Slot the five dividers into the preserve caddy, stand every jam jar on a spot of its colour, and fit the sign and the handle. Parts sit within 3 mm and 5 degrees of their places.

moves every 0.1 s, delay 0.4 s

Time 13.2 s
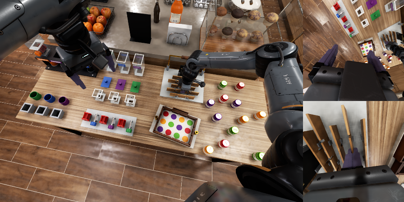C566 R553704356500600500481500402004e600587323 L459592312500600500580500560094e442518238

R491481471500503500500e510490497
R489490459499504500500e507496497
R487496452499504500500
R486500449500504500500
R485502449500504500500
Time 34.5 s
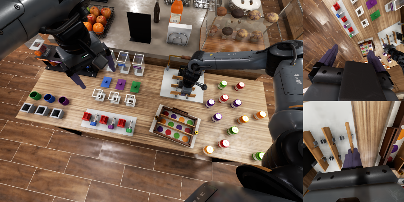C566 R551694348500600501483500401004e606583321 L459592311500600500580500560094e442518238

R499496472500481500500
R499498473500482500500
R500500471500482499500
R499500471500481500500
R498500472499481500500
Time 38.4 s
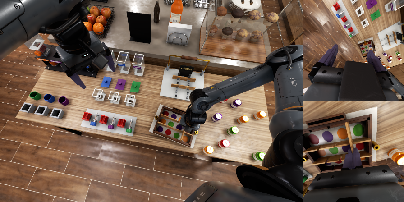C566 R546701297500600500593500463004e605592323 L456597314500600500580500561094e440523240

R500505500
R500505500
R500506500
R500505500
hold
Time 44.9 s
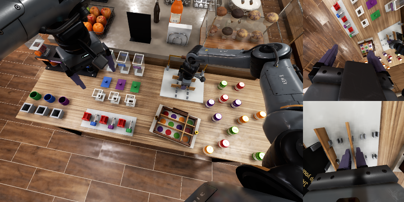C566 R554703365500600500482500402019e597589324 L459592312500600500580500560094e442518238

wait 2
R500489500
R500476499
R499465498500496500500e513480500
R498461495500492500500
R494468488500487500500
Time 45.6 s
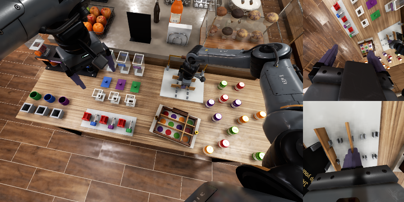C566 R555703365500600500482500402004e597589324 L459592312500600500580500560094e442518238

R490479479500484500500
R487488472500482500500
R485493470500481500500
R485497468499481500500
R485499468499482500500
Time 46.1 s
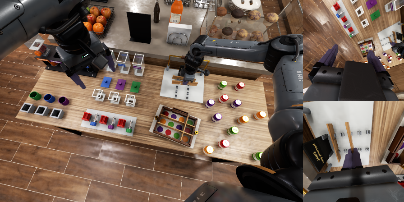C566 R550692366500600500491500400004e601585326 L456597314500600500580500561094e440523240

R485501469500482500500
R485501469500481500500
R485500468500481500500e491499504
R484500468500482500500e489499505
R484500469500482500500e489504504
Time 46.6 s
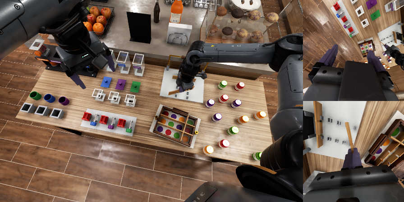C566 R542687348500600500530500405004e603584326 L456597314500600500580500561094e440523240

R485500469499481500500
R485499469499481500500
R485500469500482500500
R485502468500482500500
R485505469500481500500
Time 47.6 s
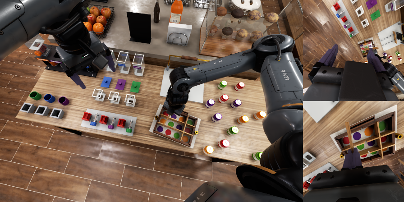C566 R528683310500600500585500448004e593584326 L459592312500600500580500560094e442518238

Re500500500
hold
hold
hold
hold
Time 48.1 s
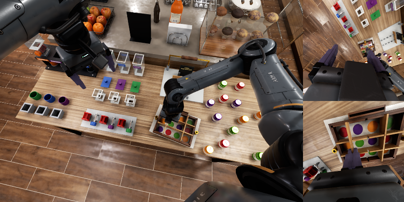C566 R522695307500600500593500463004e584593331 L456597314500600500580500561094e440523240

hold
R500501500
R500503500
R500504500
R500505500
R500505500
R500506500
R500506500
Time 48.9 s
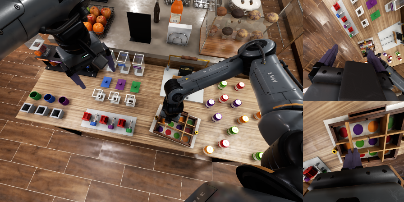C566 R522696307500600500593500463004e584593330 L456597314500600500580500561094e440523240

R500505500
R500505500
R500505500
R500506500
R500506500
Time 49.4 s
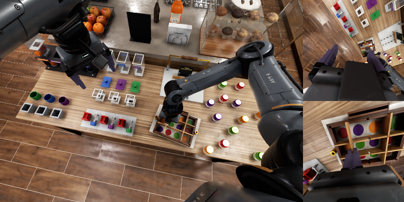C566 R522699307500600500593500463004e584595330 L456597314500600500580500561094e440523240

R500505500
R500505500
R500506500
R500506500
R500505500
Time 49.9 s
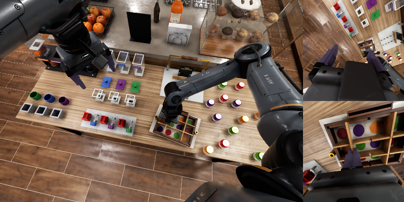C566 R522702307500600500593500463004e583596330 L456597314500600500580500561094e440523240

R500505500
R500505500
R500504500
R500502500
hold
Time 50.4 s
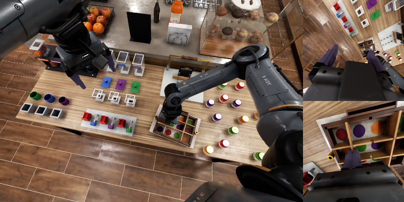C566 R522705307500600500593500463004e582598329 L456597314500600500580500561094e440523240

hold
R500500500
hold
hold
hold
R500500500500500500515
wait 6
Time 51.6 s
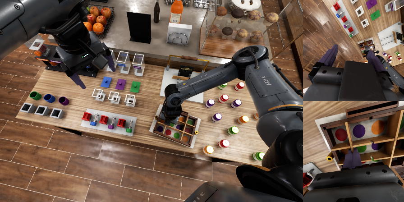C566 R522706307500600500593500463004e582599329 L456597314500600500580500561094e440523240

hold
R500490500
R500480501
R502472505500505500500
R505470509500510500500
R509476520500514500500
R514485530500516500500
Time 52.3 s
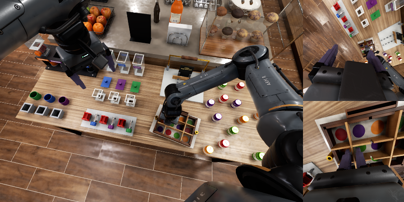C566 R522704307500600500593500463019e583598329 L456597314500600500580500561094e440523240

R517492536500518500500
R517498538500518500500
R516501538500518500500
R517501538500518500500e511492497
R517501539500518500500
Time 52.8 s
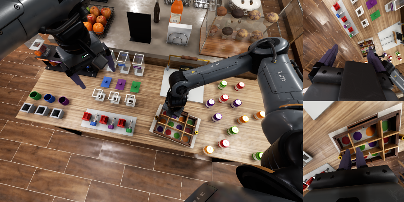C566 R526691316500600500584501445019e591590329 L456597314500600500580500561094e440523240

R517502539500518500500
R518502537500518500500
R517502538500518500500
R517502538500518500500
R517502538500518500500
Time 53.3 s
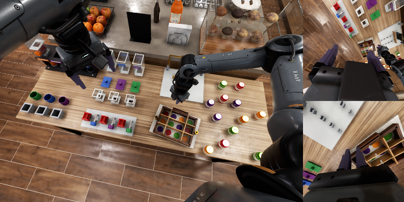C566 R538686332500600500561500421019e602581323 L459592311500600500580500560094e442518238

R518501538500519500500
R517501538500518500500
R517503538501518499500
R516504537501518499500
R515508534500517500500e482505506
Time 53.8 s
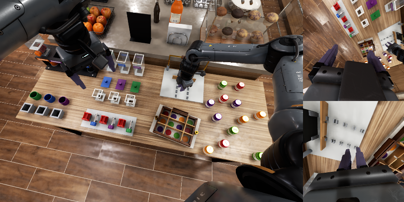C566 R548687355499600500527500404019e603581323 L459592311500600500580500560094e442518238

R513512529500515500500e481507504
R508513518501510500500e485508504
R504513507501506500500
R501508502
hold
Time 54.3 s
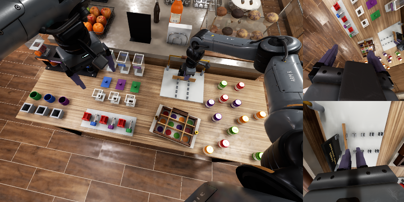C566 R558690376500600499492499400019e596584325 L459592312500600500580500560094e442518238

R500499500500500500500
hold
R500500500
hold
hold
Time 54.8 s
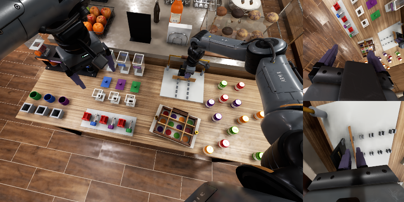C566 R557699384500600500482500402019e589591330 L456597314500600500580500561094e440523240

R495506501
R491512502
R493512501
R498508500
R500506500
R500505500
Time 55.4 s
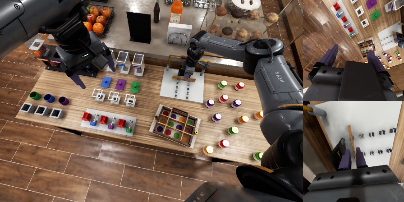C566 R555701385500600500482500402019e588592330 L456597314500600500580500561094e440523240

hold
R500501500
hold
hold
R500499500500500500481
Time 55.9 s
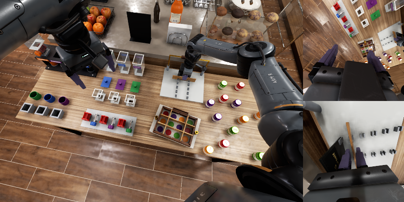C566 R554705385500600500482500402019e584595330 L456597314500600500580500561094e440523240

hold
hold
hold
hold
hold
hold
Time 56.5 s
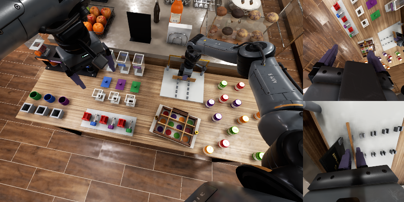C566 R554705385500600500482500402018e584595330 L456597314500600500580500561094e440523240

hold
R500490500
R500479500
R501466500500498500500
R500460498500496500500
R498465490500492500500
R495475480499487500500
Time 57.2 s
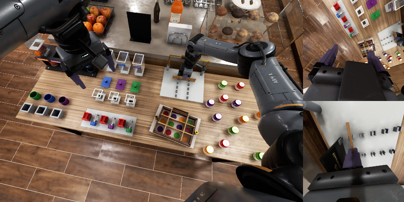C566 R554703385500600500482500402004e585594330 L456597314500600500580500561094e440523240

R493485470499484500500
R491491464500483500500
R490497461500483500500
R490501461499483500500
R490502461499483500500
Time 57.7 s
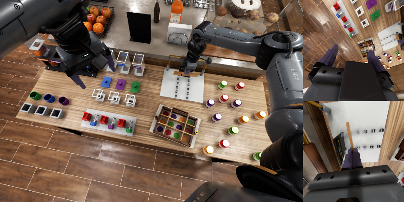C566 R553685380500600500495500400004e596585329 L456597314500600500580500561094e440523240

R491502461500483500500e509495496
R491502461500482500500
R490501462499482500500
R490502461499483500500
R490502461500483500500
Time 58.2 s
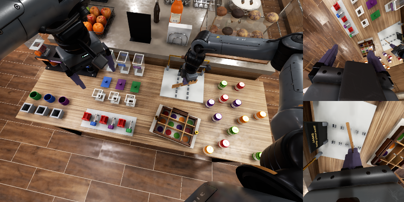C566 R548683359500600500527500404004e605583325 L456597314500600500580500561094e440523240

R491502461500482500500
R490501461500482500500
R490501461500483500500
R490502461499483500500
R491503461499483500500
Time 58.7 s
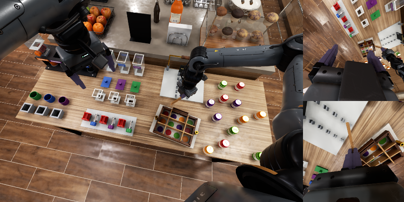C566 R543684337500600500558500419004e607582324 L456597314500600500580500561094e440523240

R491505462500483500500
R491509465500484500500
R492512471500486500500e482509506
R496513483500490500500
R498511494500494500500
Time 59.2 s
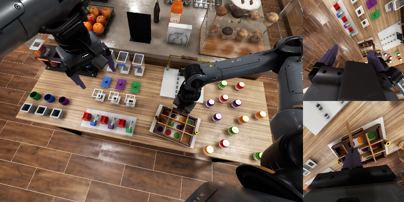C566 R537685315500600500582500443004e604585325 L456597314500600500580500561094e440523240

R500507498
hold
hold
hold
hold
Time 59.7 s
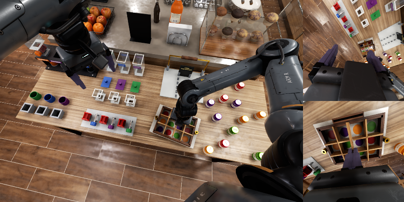C566 R537687299500600500593500462004e599586324 L459592312500600500580500560094e442518238

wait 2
R500501500
R500503500
R500504500
R500505500
R500506500
R500506500
R500505500
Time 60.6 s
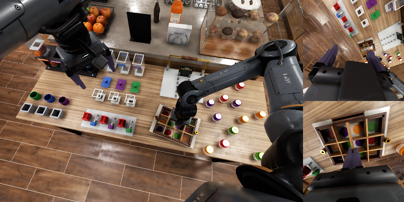C566 R537688299500600500593500462004e599586324 L459592312500600500580500560094e442518238

R500505500
R500505500
R500506500
R500506500
R500505500
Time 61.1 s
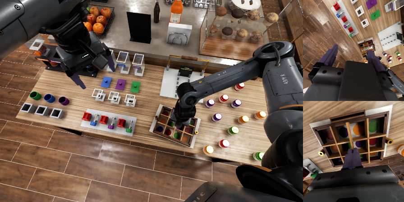C566 R537691299500600500593500463004e598588323 L459592312500600500580500560094e442518238

R500505500
R500505500
R500505500
R500506500
R500506500
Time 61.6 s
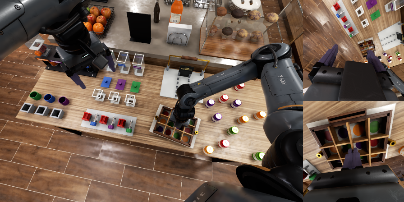C566 R537694299500600500593500462004e598589323 L459592311500600500580500560094e442518238

R500505500
R500505500
R500505500
hold
hold
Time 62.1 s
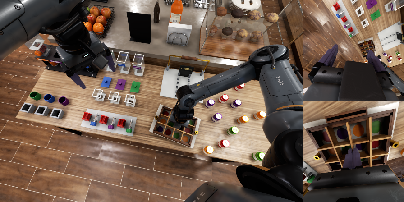C566 R537697299500600500593500462004e597591323 L459592312500600500580500560094e442518238

R500500500
hold
hold
R500500500
R500500500500500500522
hold
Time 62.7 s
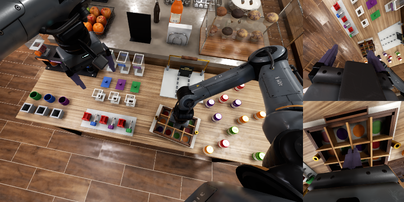C566 R537698299500600500593500462004e597591323 L459592312500600500580500560094e442518238

hold
hold
hold
hold
hold
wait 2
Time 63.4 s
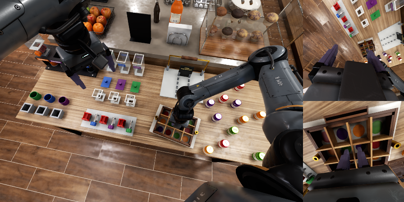C566 R537698299500600500593500462026e597591323 L459592312500600500580500560094e442518238

hold
R500492500500500500523
R503483502
R512478508
R524477513
R534484519
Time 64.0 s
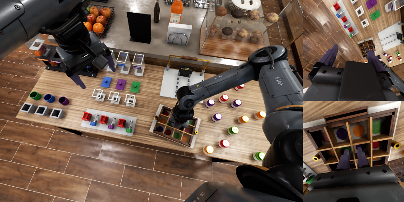C566 R537698299500600500593500462026e597591323 L459592312500600500580500560094e442518238

R540492524
R544497526
R544499526
R544500526
R544500526
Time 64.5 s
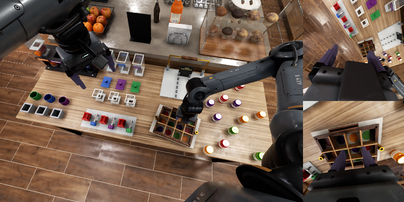C566 R547688305500600500593500462049e610583319 L459592312500600500580500560094e442518238

R544500526
R544500526
R544500526
R544500525500501500500
R543500526
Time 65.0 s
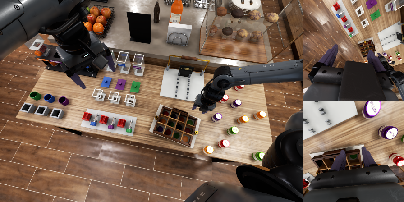C566 R571687319500600500593500462049e629573306 L459592312500600500580500560094e442518238

R543500526
R544500526
R544500526e504500495 Le500500500
R544499526
R543499526
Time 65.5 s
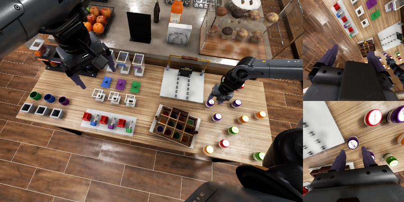C566 R596687334500600500592500462049e637567297 L459592311500600500580500560094e442518238

R544500525
R544500526
R543501526
R542502525
R539507523
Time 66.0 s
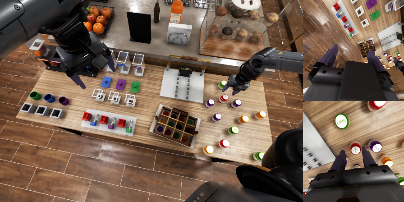C566 R618687347500600500592500462049e638567296 L459592312500600500580500560094e442518238

R534511520
R520513512
R508512505
R502508501
hold
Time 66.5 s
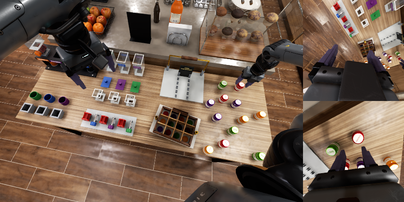C566 R643688361499600500592500462049e631573303 L459592312500600500580500560094e442518238

hold
hold
hold
R500506501
R500512501
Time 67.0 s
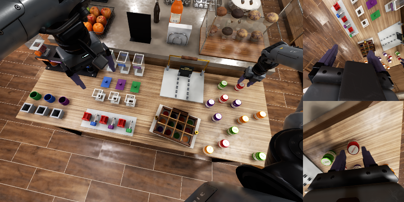C566 R650693365500600500592500462049e626578308 L459592312500600500580500560094e442518238

R500514500
R501511500
R500507500
R500502500
hold
hold
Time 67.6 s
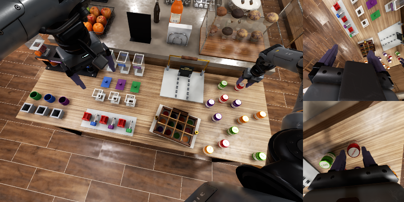C566 R650698365500600500592500462049e624582309 L459592311500600500580500560094e442518238

R500500500500500500460
R500500500500500500460
R500500500500500500460
hold
R500500500500500500490
R500500500500500500490
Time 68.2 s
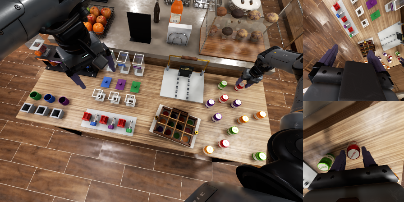C566 R650699365500600500592500462049e623583309 L459592311500600500580500560094e442518238

R500500500500500500490
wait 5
R500490500
R499478500
R497468499500502500500
R490465496500504500500
R476471491500506500500
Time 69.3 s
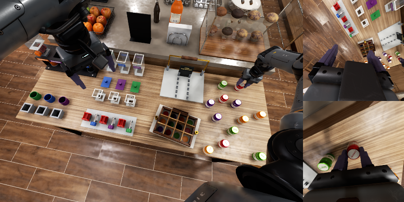C566 R650699365500600500592500462038e623583309 L459592311500600500580500560094e442518238

R463480486500507501500
R455489483499507501500
R452495482499508500500
R450498483500508500500
R452498482500508501500e503500495
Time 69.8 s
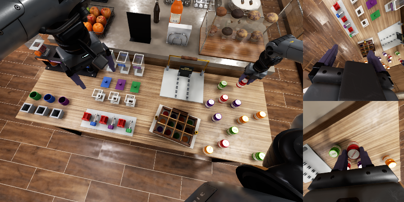C566 R642683362500600501589500455038e633571302 L459592312500600500580500560094e442518238

R452498482500509501500e501503499
R451498482500509500500
R451497482499508500500
R452498481499508500500
R452498482500508501500
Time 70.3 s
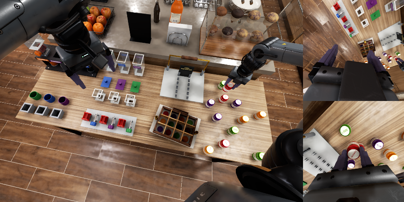C566 R613685356500600500582500443038e635571301 L456597314500600500580500561094e440523240

R452498482500508501500
R452498482500508500500
R451498482500508500500
R451498482499508500500e479507522
R451497482499508500500e475507523
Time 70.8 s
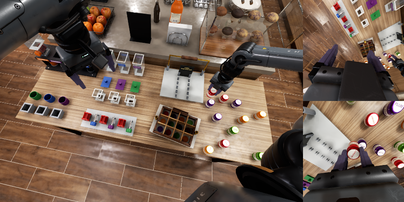C566 R585683346500600500572500430038e632573304 L456597314500600500580500561094e440523240

R452497483500508500500e472508523
R452498481500509500500e469509523
R452498482500509500500
R451498482499508500500
R452499482499508501500
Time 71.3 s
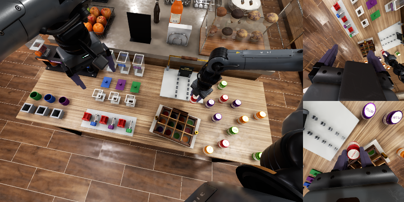C566 R561678332500600500559500419038e624573311 L459593312500600500580500560094e442518238

R454502483500508501500
R462508485500507500500
R472513490500506500500e468509509
R485515495
R496513499500501500500
